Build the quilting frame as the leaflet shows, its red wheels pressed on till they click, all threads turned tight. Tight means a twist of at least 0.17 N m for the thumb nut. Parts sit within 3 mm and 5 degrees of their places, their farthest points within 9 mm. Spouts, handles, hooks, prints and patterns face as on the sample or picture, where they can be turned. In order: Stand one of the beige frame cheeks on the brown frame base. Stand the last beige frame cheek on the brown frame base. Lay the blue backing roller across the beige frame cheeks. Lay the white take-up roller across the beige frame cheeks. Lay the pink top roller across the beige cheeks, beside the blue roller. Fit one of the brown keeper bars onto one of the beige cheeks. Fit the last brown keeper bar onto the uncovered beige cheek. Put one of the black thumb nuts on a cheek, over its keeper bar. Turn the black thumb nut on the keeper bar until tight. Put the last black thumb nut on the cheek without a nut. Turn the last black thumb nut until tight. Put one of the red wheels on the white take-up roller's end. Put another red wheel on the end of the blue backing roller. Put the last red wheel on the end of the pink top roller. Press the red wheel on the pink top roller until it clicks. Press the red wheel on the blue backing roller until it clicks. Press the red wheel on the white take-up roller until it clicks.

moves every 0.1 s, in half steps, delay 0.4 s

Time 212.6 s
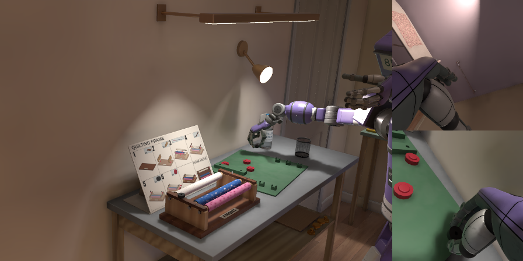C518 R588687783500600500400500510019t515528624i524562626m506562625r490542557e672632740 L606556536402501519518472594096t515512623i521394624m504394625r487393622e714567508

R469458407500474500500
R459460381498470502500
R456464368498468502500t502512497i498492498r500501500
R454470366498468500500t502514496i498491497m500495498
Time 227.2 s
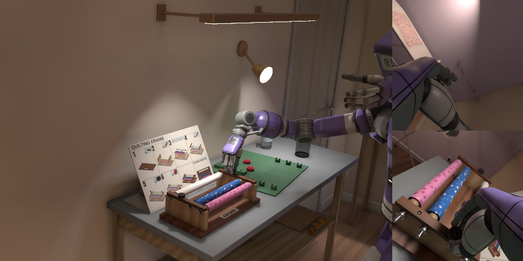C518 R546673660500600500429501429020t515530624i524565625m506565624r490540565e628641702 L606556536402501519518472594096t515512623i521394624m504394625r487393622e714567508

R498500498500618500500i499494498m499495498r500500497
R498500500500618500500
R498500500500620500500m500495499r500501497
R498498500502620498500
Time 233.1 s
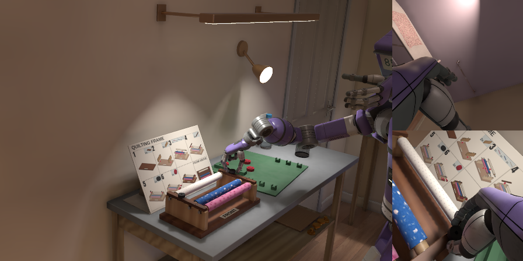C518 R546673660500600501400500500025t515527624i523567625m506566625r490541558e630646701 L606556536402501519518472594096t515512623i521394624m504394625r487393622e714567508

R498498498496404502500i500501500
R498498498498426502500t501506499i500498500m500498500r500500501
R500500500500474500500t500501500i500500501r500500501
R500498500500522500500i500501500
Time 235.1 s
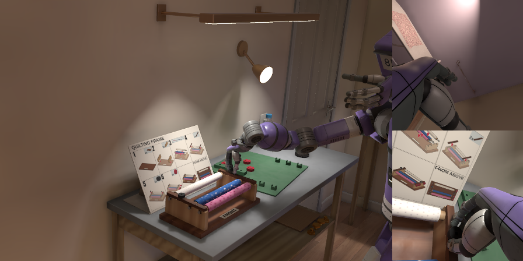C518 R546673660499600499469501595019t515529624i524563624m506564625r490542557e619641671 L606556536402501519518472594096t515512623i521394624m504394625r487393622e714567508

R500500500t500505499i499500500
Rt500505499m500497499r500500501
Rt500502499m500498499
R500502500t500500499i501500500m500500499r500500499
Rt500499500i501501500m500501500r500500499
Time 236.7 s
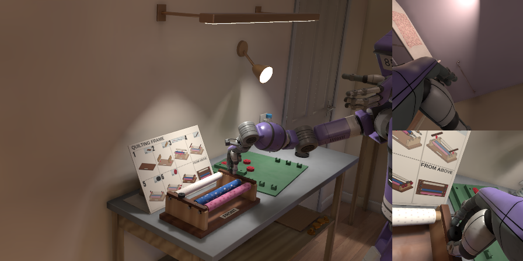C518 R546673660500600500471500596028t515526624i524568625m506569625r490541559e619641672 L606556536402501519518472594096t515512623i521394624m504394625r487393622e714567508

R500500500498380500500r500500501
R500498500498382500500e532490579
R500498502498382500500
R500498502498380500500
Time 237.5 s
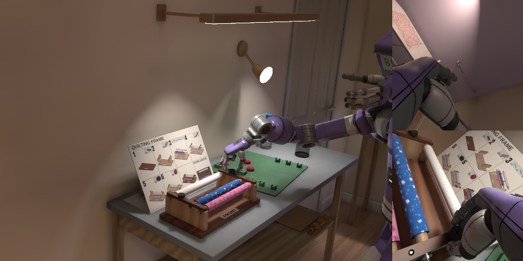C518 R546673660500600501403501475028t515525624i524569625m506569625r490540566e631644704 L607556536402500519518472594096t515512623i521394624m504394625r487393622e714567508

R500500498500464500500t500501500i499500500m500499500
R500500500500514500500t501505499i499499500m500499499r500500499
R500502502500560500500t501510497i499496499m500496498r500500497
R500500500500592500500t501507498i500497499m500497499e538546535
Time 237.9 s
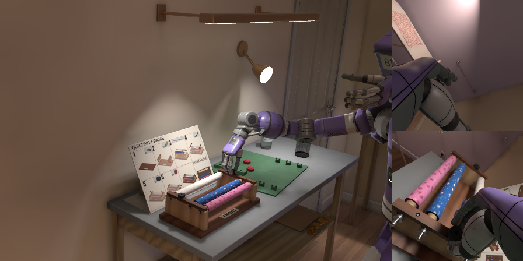C518 R546673660500600499447500415024t515527624i524566625m506566625r490540566e625638698 L606556536402501519518472594096t515512623i521394624m504394625r487393622e714567508

R502500500500608500500t500507498i500497499m500496499r500500497
R500500500500616500500t501508498i500497499r500500497
R498500500500620500500t501510498i500496499m499495498
R498500498500620502500t501511497i499495499m499494498r500500497
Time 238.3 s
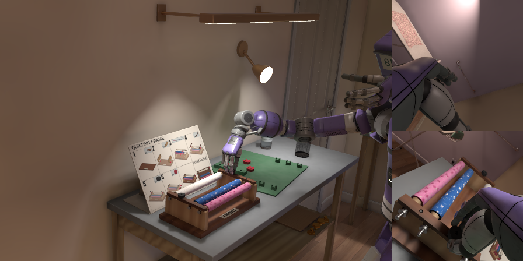C518 R546673660501600500433500426020t515530624i523565625m507565625r490540564e629642702 L606556536402501519518472594096t515512623i521394624m504394625r487393622e714567508

R498500500500618500500
R498498500500618500500t501512497i499495499m500494498r500501497e462494417
R498498500502620498500
R500500502502620498500
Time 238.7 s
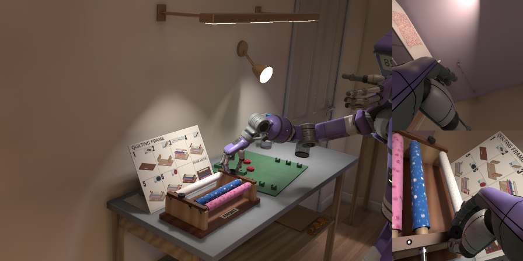C518 R546673660500600499400500498019t515530624i524564625m506565625r490540560e630647699 L607556536402500519518472594096t515512623i521394624m504394625r487393622e714567508

R500500500502606498500t500507498i500498499m500497499
R500498500502584500500t500501500i500501500m500501500r500499501
R502500500t500499500
R502500502500492500500t501499500i500502500m500502500
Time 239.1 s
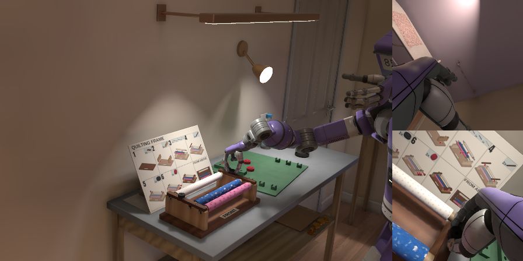C518 R546673660500600499431500573019t515530624i523563625m506564624r490541557e622645681 L606556536402500519518472594096t515512623i521394624m504394625r487393622e714567508

R500500502500442498500t501498500i500502500e515524561
R500500502500406500500
R502502500500388500500
R502502500500382500500t499500499
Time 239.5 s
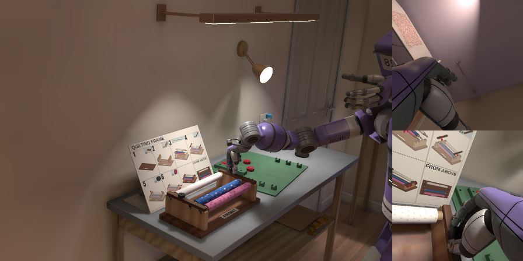C518 R546673660499600500472500596022t515528624i523565625m506566625r490540558e619641671 L606556536402501519518472594096t515512623i521394624m504394625r487393622e714567508

R502500500500380500500t499500500i500501500m500501500r500500502e539504595
R502500500500382500500t499499500r500500505
R500500500498380500500i500501500m500501500r500500505
R500500500498378500500m500501500r500500504
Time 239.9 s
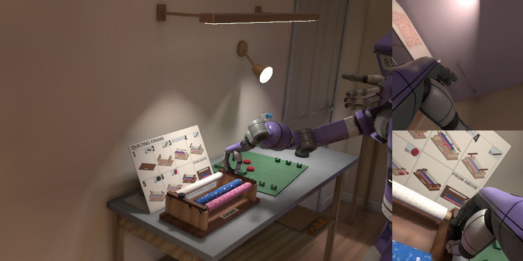C518 R546673660500600500419500558025t516526624i523567625m506567625r490540558e626647690 L606556536402500519518472594096t515512623i521394624m504394625r487393622e714567508

R498498500498380500500i500501500r500500503
R498496500498382500500
R498498498496394502500t500504500i500497500m500496500r500500502
R498498500498414502500
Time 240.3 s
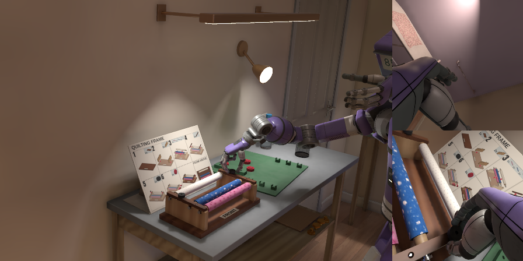C518 R546673660501600501402501480027t515526624i523568625m506568625r490540563e631645703 L607556536402500519518472594096t515512623i521394624m504394625r487393622e714567508

R500500500500454502500
R500498500500504500500i500501500m500499500
R500500500500552500500t500507498i500498500m500498499r500500498
R502500500500586500500t501513497i500496499m500495498r500500497
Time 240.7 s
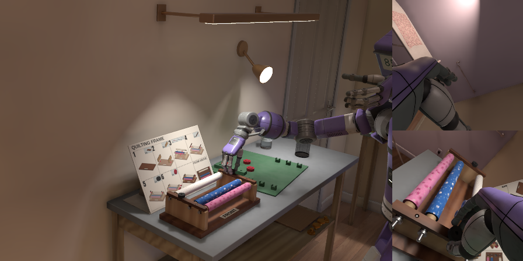C518 R546673660500600500444500417024t515527624i523567625m506566625r490540566e625638699 L606556536402501519518472594096t515512623i521394624m504394625r487393622e714567508

R502500500500606500500t502512497i499495499r500500497
R500500498500614500500t502512497i499494499m500493498r500500497
R500500498500614500500i499493498r500500497
R500500498498616500500r500500497
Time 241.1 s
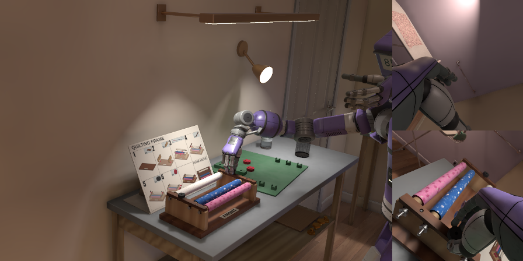C518 R546673660500600500436500423021t515529624i523565625m506565625r490540565e629641702 L606556536402501519518472594096t515512623i521394624m504394625r487393622e714567508

R498500498500616500500t501511497r500500497
R498500498500618500500t501510497i499495499r500501497
R498500500500618500500i499496499m500495498e459490409
R500500500500620500500r500501498
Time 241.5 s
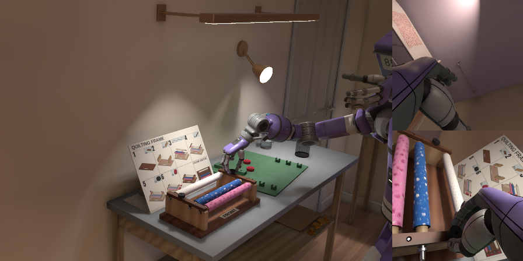C518 R546673660500600500400500492019t515531624i524565625m506564625r490540561e630646701 L606556536402500519518472594096t515512623i521394624m504394625r487393622e714567508

R500498500502612498500t501510498m500496499r500501498
R500498500502592498500
R502500500502566498500t502511497r499501499
R502500500502534498500t502509498i500498500m499497499r499501500
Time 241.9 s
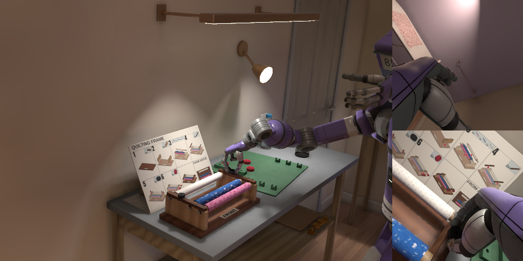C518 R546673660499600499427500568019t515529624i524564625m507563625r490541558e623645683 L607556536402501519518472594096t515512623i521394624m504394625r487393622e714567508

Rt502508498
Rt502506499
Rt501505499i499498499m500498499
Rt501504499i500499499m500499499
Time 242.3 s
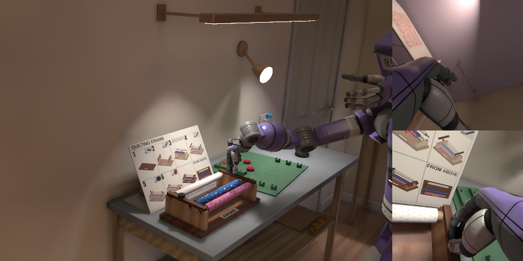C518 R546673660499600500476500597019t515529624i523564625m507564625r490542556e618639669 L606556536402501519518472594096t515512623i521394624m504394625r487393622e714567508

Rt500501500i500499500m500499500
Rt500499500i500501500m500501500
R500502500t500499500i500501500m500502500
Rt500498500i500502500m500503500
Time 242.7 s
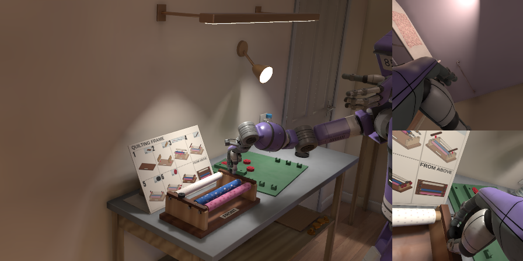C518 R546673660500600500478500598020t515529624i524565625m506564625r489543556e618639668 L606556536402501519518472594096t515512623i521394624m504394625r487393622e714567508

Rt500498500i500503500m500503500
R500500500t500498500
Rm500502500r500499504
R500500500498494500500r501498506
R500500500500472500500r501498507
R500500500500446500500r500499505e515528561
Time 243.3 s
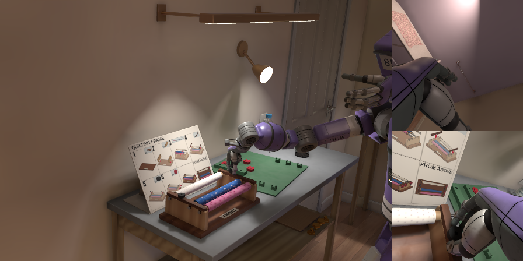C518 R546673660500600500478500598027t515526625i524568625m506568625r489543556e618639668 L606556536402501519518472594096t515512623i521394624m504394625r487393622e714567508

R500500502500416500500r500500504
R500500502498394500500r500500502
R502500500500382500500
R502500500500380500500e543508599
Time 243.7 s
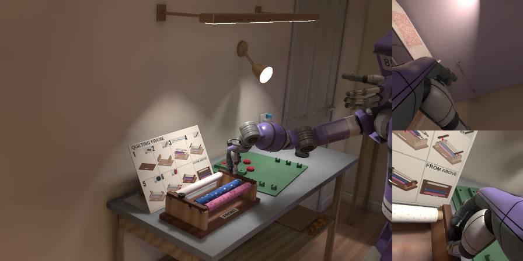C518 R546673660500600500460500592028t515525625i524568625m506569625r490540564e620642674 L606556536402501519518472594096t515512623i521394624m504394625r487393622e714567508

R500500500498382500500
R500500502498384500500
R500500500498384500500
R498498502498386500500m501500500r500500501
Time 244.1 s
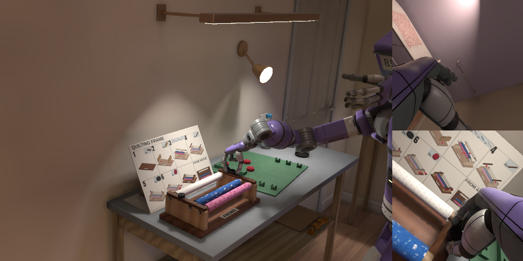C518 R546673660500600501407500536028t515525625i524568625m506569625r490540565e627647695 L607556536402500519518472594096t515512623i521394624m504394625r487393622e714567508

R498498502498386500500
R498498500496390502500t500503500i500498500m500498500
R498498498496408502500t500504500i500496500m500495500
R498498500498436502500t500504499i500499500m500499500r500500499
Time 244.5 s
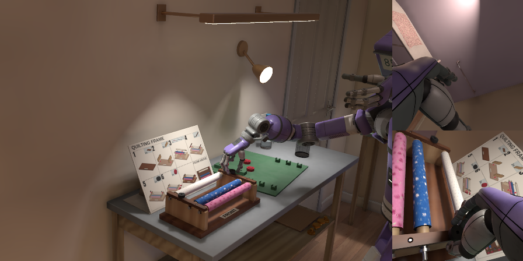C518 R546673660501600501410501457028t515525625i524568625m506569625r490540566e631643704 L606556536402501519518472594096t515512623i521394624m504394625r487393622e714567508

R500498500500482500500t500508498i499497499m500497499r500500498
R500500500502530500500t501513497i499495499m500495498r500500497
R500500502502570500500r500500497
R500500500500596500500t501511497m500494498r500500497
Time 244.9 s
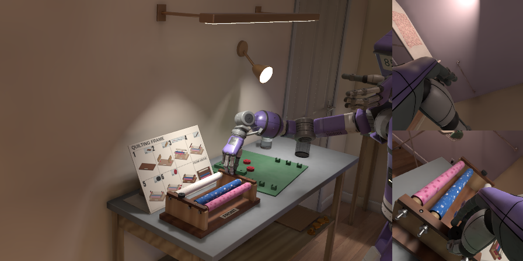C518 R546673660500600499454499411023t515528624i524566625m506566625r490540566e625637698 L606556536402501519518472594096t515512623i521394624m504394625r487393622e714567508

R500500500500608500500t500511497i499495499r500500497
R500500500498606500500m499494498r500500497
R498500500498590500500t500512497i499494499m499493498r500500497
R498500500500566502500t500511497i500495499r500501497
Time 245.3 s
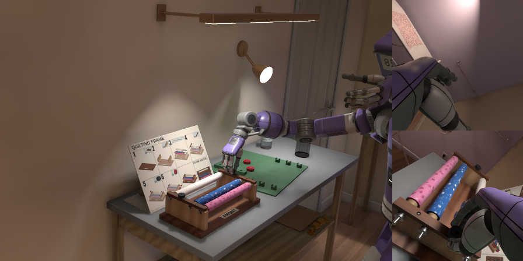C518 R546673660500600501423500436019t516531624i523565625m507566625r490541562e629642704 L607556536402500519518472594096t515512623i521394624m504394625r487393622e714567508

R498500500500536500500t500510497i500496499m500495498r500501497
R500500502500514500500t500508498i500498499m500497499
Rt500506498i500499499m500498499r500501499
Rt500504499i499500500r500501501
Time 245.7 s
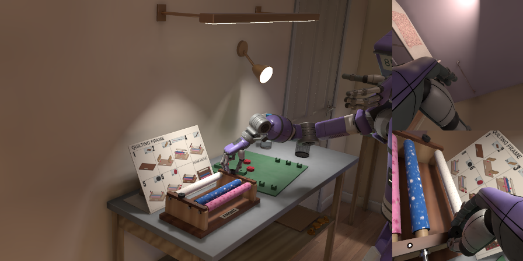C518 R546673660500600500400500493019t516530624i523564625m506565625r490541558e631645703 L606556536402500519518472594096t515512623i521394624m504394625r487393622e714567508

Rt500503499i500499500m500499500r500500501
Rt500501500i500499500
Rt499500500i501500500m500501500r500499499
Rt500499500i500501500
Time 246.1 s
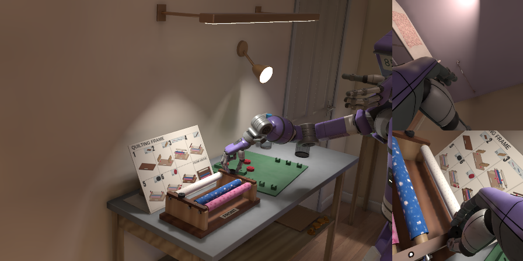C518 R546673660500600500400500499020t516530624i524564625m506565625r490542557e630645702 L606556536402501519518472594096t515512623i521394624m504394625r487393622e714567508

R500500500t500499500i500502500m500502500
Rt500498500i500503500m500503500
Rt500498500m500502500
Rt500497500r500500501
R500500498500496500500r500499505
R500500500500476500500t499499500r500499505
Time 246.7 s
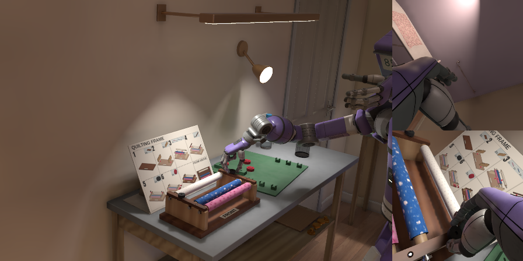C518 R546673660500600500400500499024t516528625i524566625m506567625r490541556e630645702 L606556536402501519518472594096t515512623i521394624m504394625r487393622e714567508

R500500500500452500500i499501500r500499506
R500500502500422500500r500500505
R500500500500400500500e493472512
R498500502500392500500
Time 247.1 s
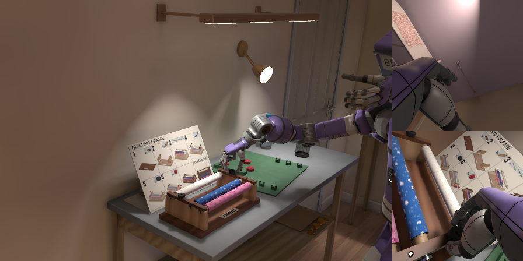C518 R546673660500600500400500492028t516525625i524568625m506569625r490540561e631645703 L606556536402501519518472594096t515512623i521394624m504394625r487393622e714567508

R498498502498392500500t500502500i500499500m500499500r500500501
R498500498498404500500t500505500i500496500m500495500
R498498498500426502500t500502500i500498500m500498500
R500498498500468502500t500505499i500498500m500498500
